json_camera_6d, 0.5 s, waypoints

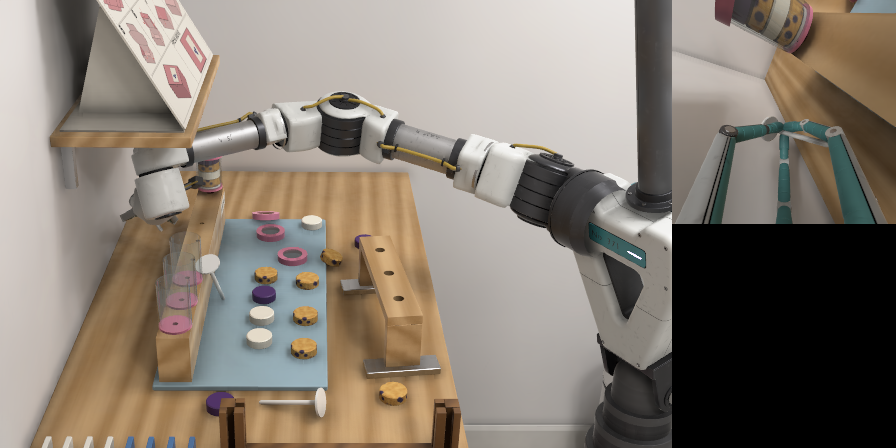R -373 -33 1877, -28 5 96, -6 100 -7, 3, tips 0 -7 199, 5 2 199, -10 6 199. Base. Camera 868, 1 -90 -43
{"arm": {"position": [-0.373, -0.033, 1.877], "rotation": [0.959, 0.076, 0.273, -0.058, 0.996, -0.072], "gripper": 0.003, "thumb": [0.000, -0.007, 0.199], "index": [0.005, 0.002, 0.199], "middle": [-0.010, 0.006, 0.199]}, "base": [0.000, 0.000, 0.000]}

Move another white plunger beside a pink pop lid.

{"arm": {"position": [-0.332, -0.080, 1.819], "rotation": [0.681, -0.134, 0.720, 0.091, 0.991, 0.099], "gripper": 0.000, "thumb": [0.000, -0.002, 0.197], "index": [-0.002, 0.000, 0.197], "middle": [-0.001, -0.001, 0.196]}, "base": [0.000, 0.000, 0.000]}
